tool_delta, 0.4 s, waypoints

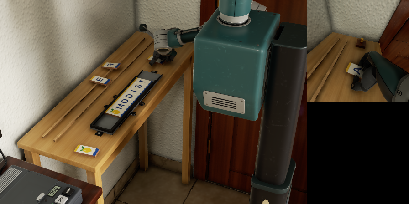R -5 1084 1835, -37 90 23, 55 1 84, 21, tips 17 21 106, 17 69 107, 6 43 74, -10 40 66, -21 39 59. Base. Camera 1082, -1 58 82, 100 2 0

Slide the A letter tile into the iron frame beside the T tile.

R501499497500500500483t500508498i501493498m500500495r500500495l501501496 B500500500
